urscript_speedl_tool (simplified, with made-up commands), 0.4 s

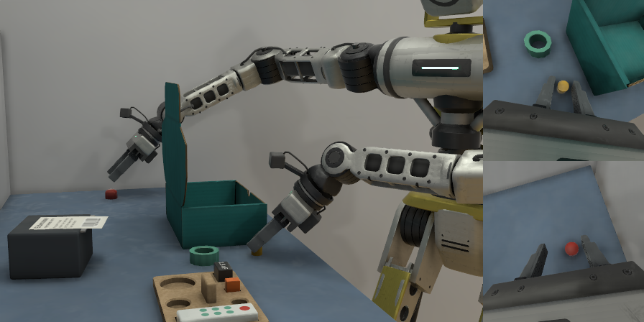R -322 264 1443, -68 71 -18, -25 0 97, 62. L 30 304 1002, -68 71 19, 27 0 96, 31. Base. Camera 329, 0 16 99, 100 0 0

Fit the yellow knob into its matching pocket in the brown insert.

right: speedl(in_tool([0.000, 0.000, 0.000, 0.00, 0.00, 0.00]), a=5)
right: rq_move(112)
left: speedl(in_tool([0.000, 0.001, 0.001, 0.00, 0.00, 0.00]), a=5)
left: rq_move(255)
set_base([0.000, 0.000, 0.000])
